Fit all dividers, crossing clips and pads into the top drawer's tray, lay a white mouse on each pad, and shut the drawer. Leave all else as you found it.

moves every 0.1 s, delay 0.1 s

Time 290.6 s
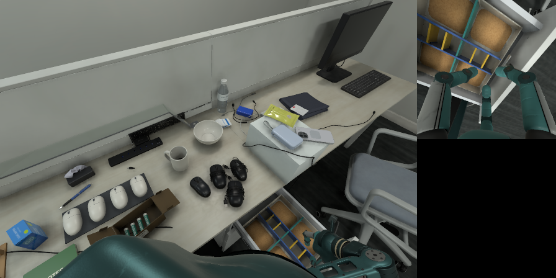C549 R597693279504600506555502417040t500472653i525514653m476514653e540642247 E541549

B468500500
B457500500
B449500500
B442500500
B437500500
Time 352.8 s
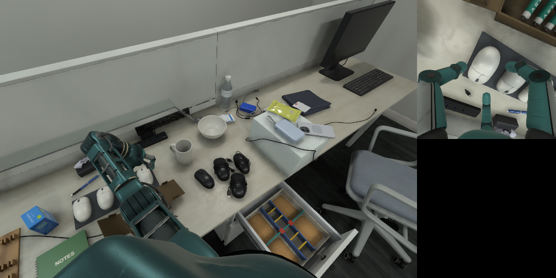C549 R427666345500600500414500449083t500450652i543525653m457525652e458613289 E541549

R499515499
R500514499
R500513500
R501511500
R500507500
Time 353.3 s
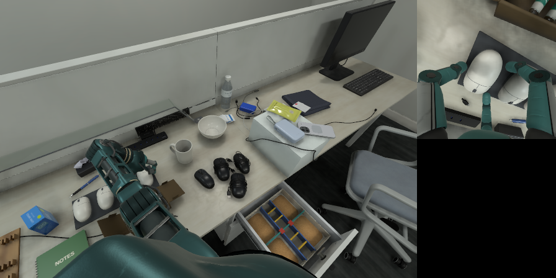C549 R426673345500600501414500450083t500450652i543525653m457525652e458613289 E541549

R500504500
hold
hold
R500502500500500500500i501501500
Rt500505500i496498500m504498500
hold
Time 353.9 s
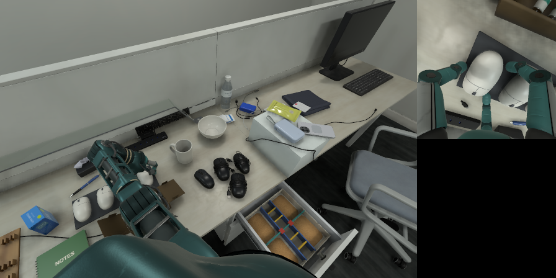C549 R426674345500600500414500450082t500451652i543525652m457525652e457613289 E541549

Rt500505500
Rt500505500i496497500m504498500
Rt500505500m504498500
Rt500505500i496498500m504498500
Rt500499500i496498500m501500500
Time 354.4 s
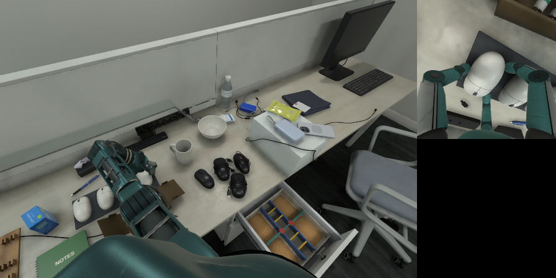C549 R426674345500600500414500450073t500457653i540523652m460523652e458613289 E541549

Ri496498500
Ri496498500
Ri496498500
Ri496498500
Ri496498500
Ri496498500
Rt500504499m504498499
Rt500508498i491495498m510494498
Rt500512497i486492496m515492497
R500500501t500512498i485491496
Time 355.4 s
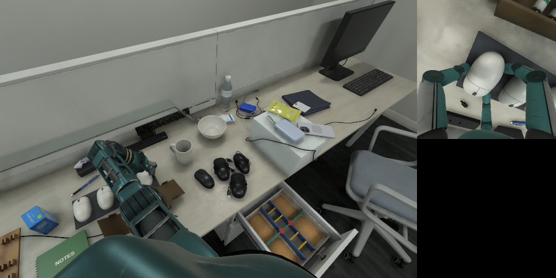C549 R426674345500600500414500450069t500457652i536521652m462522652e457613289 E541549

R500496500t500513498m513492497
R500492500
R500488500i490494497
R501482500t500513497m511493497
R500477500500500499500
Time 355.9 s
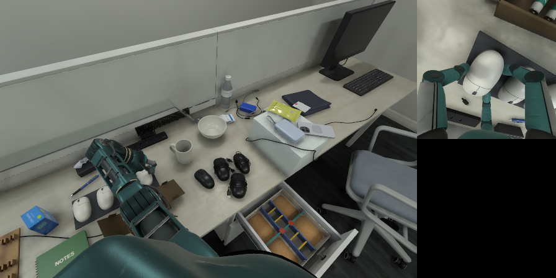C549 R426671345500600500414500450065t500456653i533519651m464521652e458613289 E541549

R500475500
R500477500501500499500i491493497m511492497
R500483500501500499500i491493497m511492497
R500492499i491493497m511492497
Ri491493497m511492497
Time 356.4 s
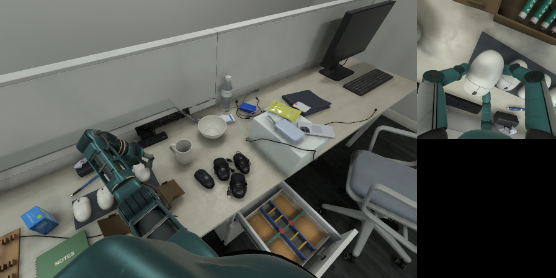C549 R427660345501600501414502450065t500456652i533519651m464521652e457612289 E541549

R500500500i491492497m510492497
Ri491492497m510491497
R505495503501499498500i491492497m510491497
R514487509502497495500i492492497m510491497
R526477515503496492500i492492497m510491497
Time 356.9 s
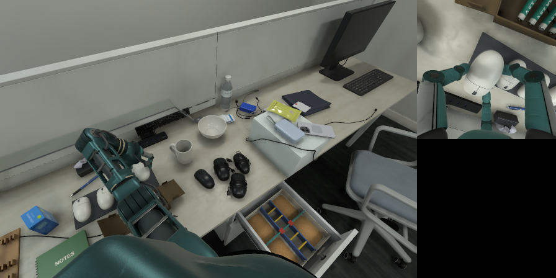C549 R428658346504600502414504449065t500456652i533519651m464521652e457612290 E541549

R539469519504495488500i492492497m510490497
R550467519503496486500i492491497m510490497
R556470515501498487500i492491497m510490497
R560476510498499488500i492491497m509490497
R563483506496500490500i492491498m509490497
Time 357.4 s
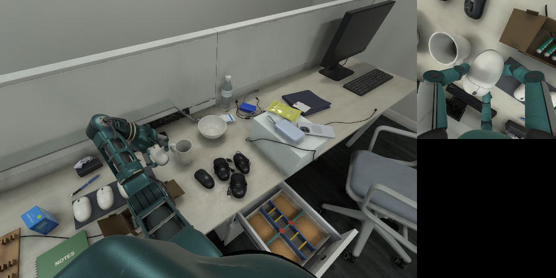C549 R453642355524597507421524444065t500456652i533519651m464521652e465615293 E541549

R566489502494501493500i492491498m509490497
R567494498492501495500i493491498m509490497
R567498494491500498500i493491497m509490497
R566500492490500501500i493491497m509490497
R566500490491500503500i493491497m509489497
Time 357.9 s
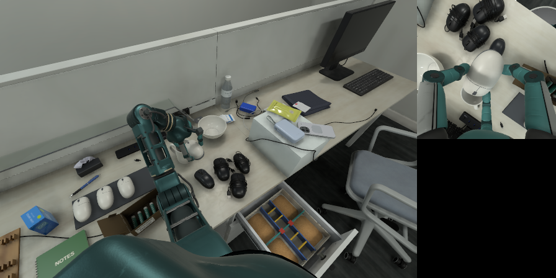C549 R485638355533594496423524441065t500456652i533519652m464521652e478621296 E541549

R566500487493500504500i493491497m509489497
R566499484496500505500i493491497m508489497
R565497482499500505500i493491498m508489498
R564496479502501504500i494491498m508489498
R563496476505503502500i494491498m508489498
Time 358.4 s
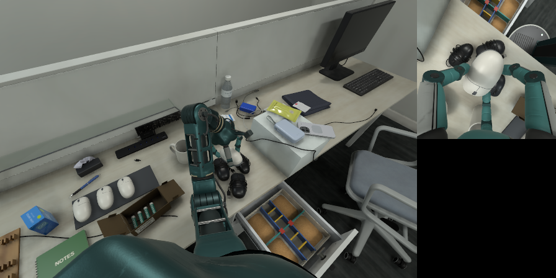C549 R521638347524596486421511439065t500456652i533519652m464521652e499628295 E541549

R561497473507504500500i494490498m508489497
R560499471507504499500i494490498m508489497
R559502469507503497500i494490498m508489497
R558507468506503495500i494490498m508489497
R556516471504502494500i494490498m507489497
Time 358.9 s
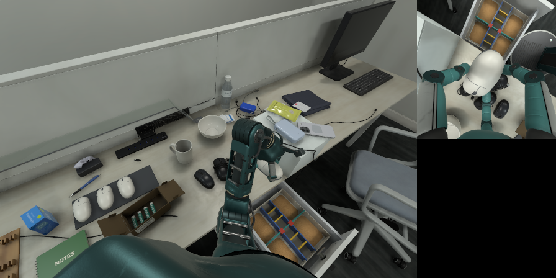C549 R554637333523597496418517445065t500457652i533519652m464521652e517635285 E541549

R553526477503499495500i494490497m507489497
R548537485502497496500i494490498m507489498
R542547493501495498500i494490498m507489498
R535555499501495500500i495490498m507489498
R528560503502495502500i495490498m507489498
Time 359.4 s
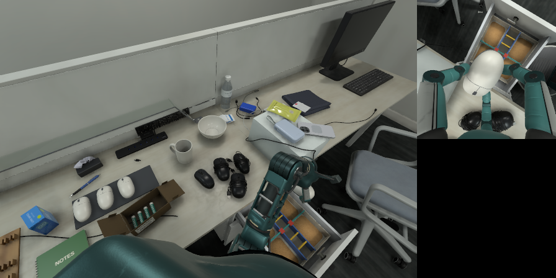C549 R582653322529596501421525444065t500457652i533519652m464521652e524643267 E541549

R523563505505497504500i495490498m507489498
R521563505507500505500i495490498m507489498
R517555503507501504500t500513497i495490498m507489498
R512541501506502503500i495490497m507489497
R506525500505502502500i495490497m507489497
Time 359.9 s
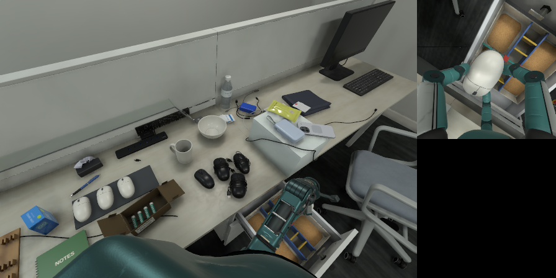C549 R595685324522597510421523444065t500457652i533519652m464521652e525645260 E541549

R501510501i495490498m507489497
Ri495490498m507489498
Ri495490498m507489498
R500500500i495490498m507489498
R500506500i495490498m507489498
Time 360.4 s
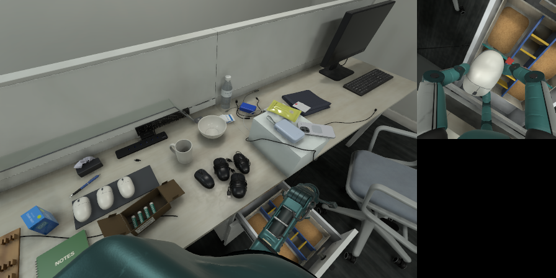C549 R596692324520597513419524446065t500457652i533519652m464521652e525645259 E541549

R500516500500499500500i495490498m507489498
R499524501i495490498m507489497
R498528503i495490498m507489497
R497525504i495490498m507489497
R497517503i495490498m507489498
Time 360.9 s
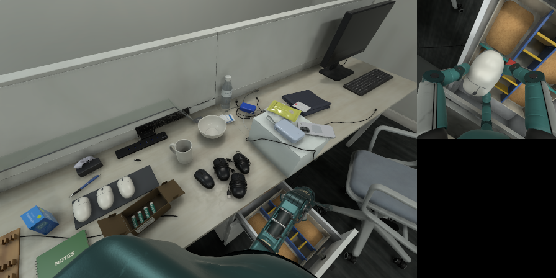C549 R596701325520597514420524445065t500457652i533519652m464521652e525645259 E541549

R498508503i495490498m507489498
R499502501i495490498m507489498
Ri495490498m507489498
Ri495490498m507489498
R500500500i495490498m507489498
R499504502i495490498m507489498
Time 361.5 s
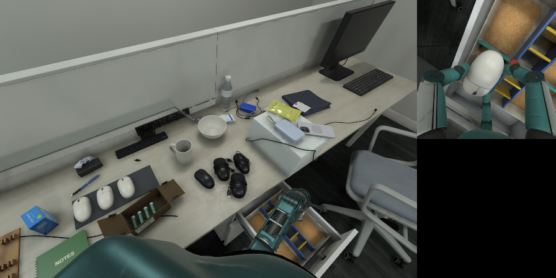C549 R595706326520597514420524445065t500457652i533519652m464521652e525645260 E541549

R498510505i495490498m507489498
R497517508i495490498m507489498
R496524511i495490498m507489497
R495526511i495490498m507489497
R497521507i495490498m507489497
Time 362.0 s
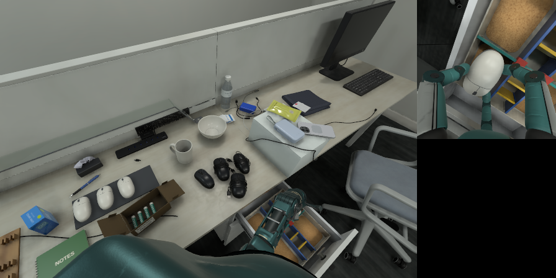C549 R594713329520597513420524445065t500457652i533519652m464521652e527643263 E541549

R500515504i495490498m507489498
R502512502i495490498m507489498
R501510501i495490498m507489498
R500507500i495490498m507489498
R500506499i495490498m507489498
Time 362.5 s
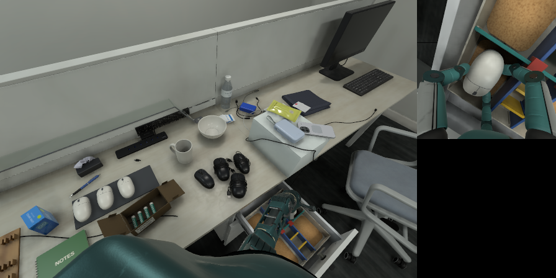C549 R594722331520597514420524445065t500457652i533519652m464521652e531641268 E541549

R500503499i495490498m507489498
Rt500507499i498495499m504494499
Rt500501500i500500499m500500499
Rt500499500i501501500m499501500
Rt500499500i502501500m498501500
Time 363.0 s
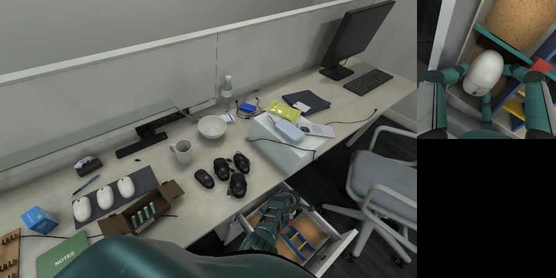C549 R594723332520597513420524446066t500456653i533519652m464521652e531640269 E541549

R500498498
R499493497500500500500
R498486496t500501500
R496480496i502501500
R497472496
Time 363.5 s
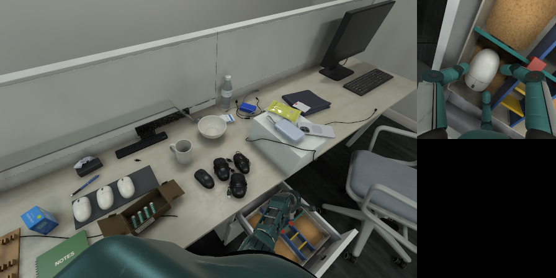C549 R593719330520597513420524446069t500455653i534520652m462522652e528643265 E541549

R499466495i504502500
R501466495i504502501
R501470495
R501479497
R501491498
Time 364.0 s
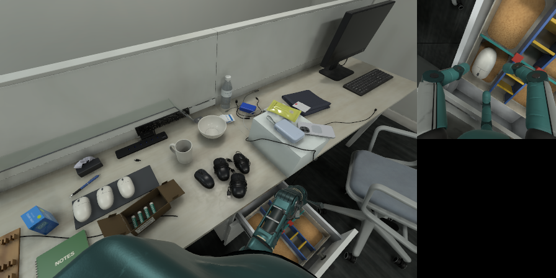C549 R593702328520597514420525446072t500455653i538522652m462522652e524645260 E541549

hold
hold
hold
hold
R503486497500501501500t500498500i503502500m497502501
R504471493499503503500t500495500i505503500m495503501
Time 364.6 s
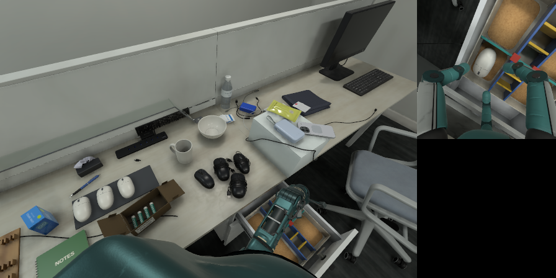C549 R593701328520597513420524446072t500455653i538522653m462522652e524645260 E541549

R502454488498503505500t500495500
R498443486497502505500m497502500
R492437488497501503500
R484436491496499501500
R475440496494498500500
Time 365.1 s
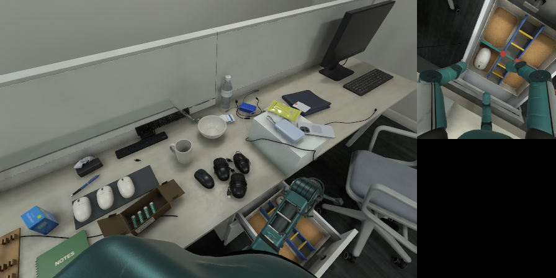C549 R592676322515598510416518448083t500450653i543525653m457525653e527644261 E541549

R468443501494499499500
R460449508494499498500
R454456514494498498500
R449465521493497499500
R445473527493497500500
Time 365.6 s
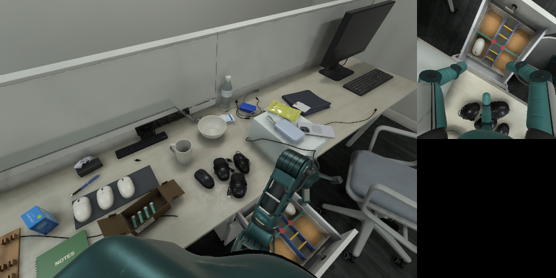C549 R574647323518598501419516444083t500450653i543525653m457525653e526640272 E541549

R442480530492495500500
R440486530491493499500
R438492527491491498500
R437496524491490497500
R436499519491489495500
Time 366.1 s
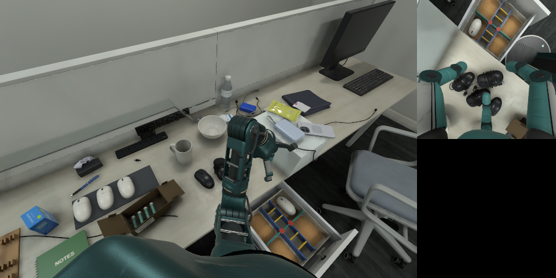C549 R543637337521597489426509434083t500450653i543525653m457525653e512633289 E541549

R435501514492488494500
R434502508493487493500
R433502502495487492500
R433502496497486493500
R433501492498485495500
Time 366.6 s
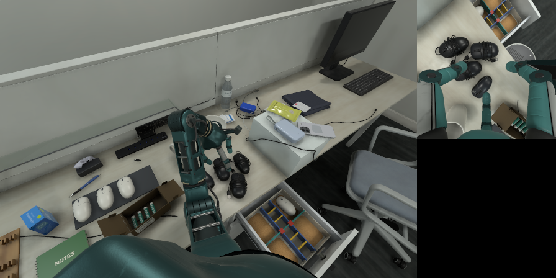C549 R508637343537591482444507418083t500450653i543525653m457525653e491629292 E541549

R435501489500486497500
R436500486501486499500
R436500485501486501500
R436499484501486504500
R436499484500486506500
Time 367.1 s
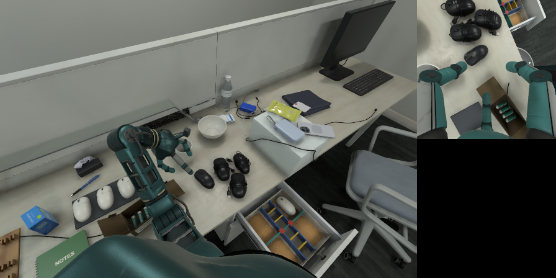C549 R472638337546588493468510406083t500450653i543525653m457525653e472628283 E541549

R436499483499487508500
R436500483498487509500
R437500483497488509500
R438500483496489510500
R437502483496489511500
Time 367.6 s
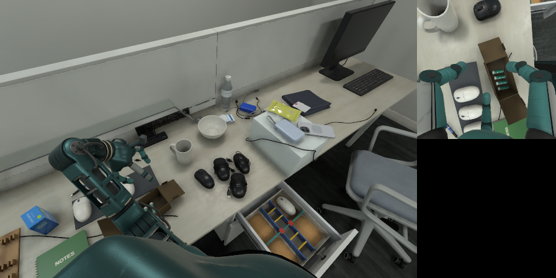C549 R437637328535594502492505400083t500450653i543525653m457525653e458623277 E541549

R438504482496490511500
R438507481497492511500
R439512482497494511500
R440517482498495512500
R444522483500497512500
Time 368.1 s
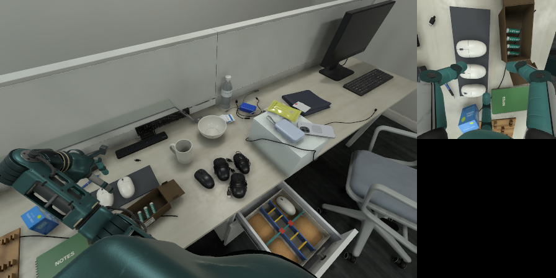C549 R399642317515599499509498400083t500450653i543525653m457525653e444612271 E541549

R450527485501498512500
R463528492501499509500
R476525500500500506500
R488519505
R496513505
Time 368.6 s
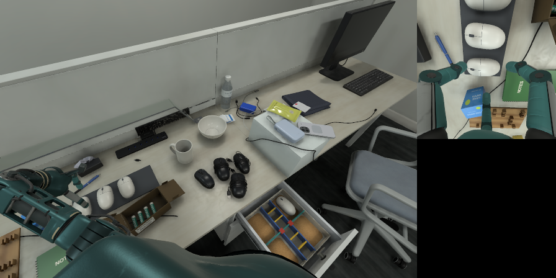C549 R378655312501600500512500401083t500450653i543525653m457525653e440607269 E541549

R499506504
R500502502
hold
hold
hold
hold
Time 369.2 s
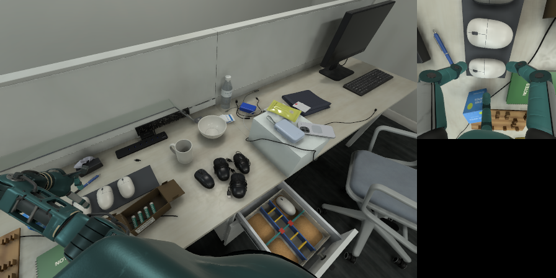C549 R378658313500600500512500401083t500450653i543525653m457525653e440607269 E541549

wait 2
R501508500500502500500
R501516499500503501500
R501520498500503500500
R501520498501502500500
R500518499
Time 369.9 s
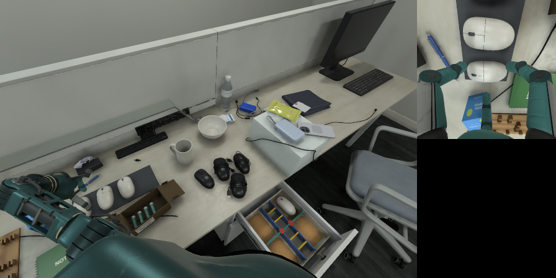C549 R378664313500600500508500400083t500450653i543525653m457525653e440608268 E541549

R500516499
R500514500
R501513500
R500510500
R500507500
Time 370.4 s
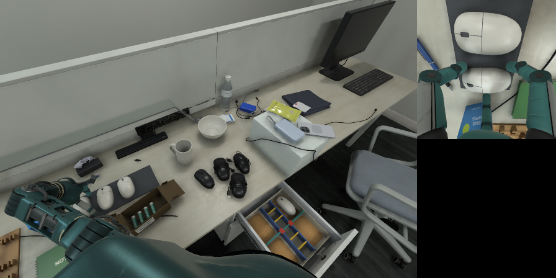C549 R378672312500600501508501400083t500450653i543525653m457525653e440608268 E541549

R500504500
hold
hold
hold
Rt500505500i496498500m504497500
hold
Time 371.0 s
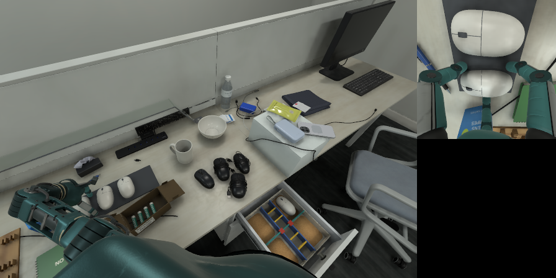C549 R378674313500600501508501400083t500450653i543525652m457525653e439608269 E541549

Rt500505500
Rt500505500i496498500m500500499
Rt500505500i496498500
Rt500505500i496498500
Rt500499500i496498500
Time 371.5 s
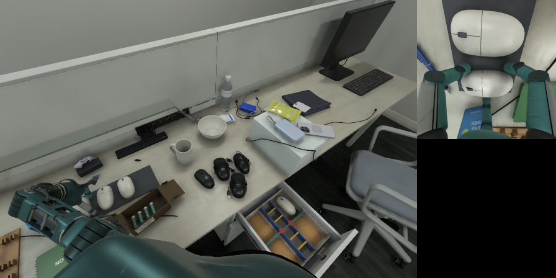C549 R378674313500600501508501400073t500459653i539522652m458524652e439608269 E541549

Ri496498500
Ri496498500
Ri496498500
Ri496498500
Ri496498500m500500501
Ri496498500
Ri496498500
Ri496498500
Rt500503499i497498499m503498499
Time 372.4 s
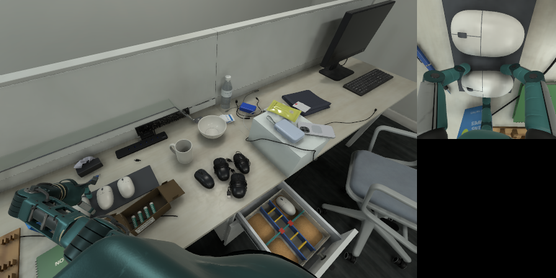C549 R378674313500600501508501400070t500456653i533519652m457525653e439608269 E541549

Rt500508498i492496498m509495498
Rt500512497i487493496m515492497
Ri487492496m515491497
Rm516491497
R500498500
R500495500
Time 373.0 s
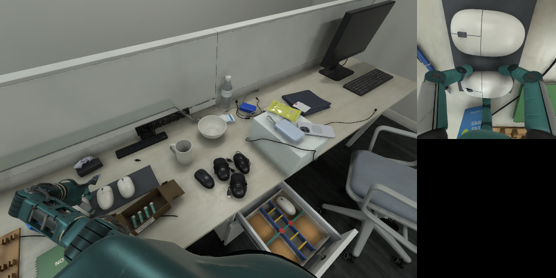C549 R378674312500600501508501400064t500461651i530517652m459524652e440608268 E541549

R500491500
R500488500i488494496
R500483500
R500477500
R500475500
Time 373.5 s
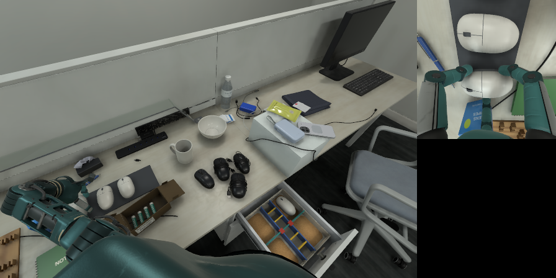C549 R378667313500600501508501400064t500461651i530517652m459524652e440609268 E541549

R500477500i488494496
R501483500i488495496
Ri488495496
Ri488495496
R500500500i488495497
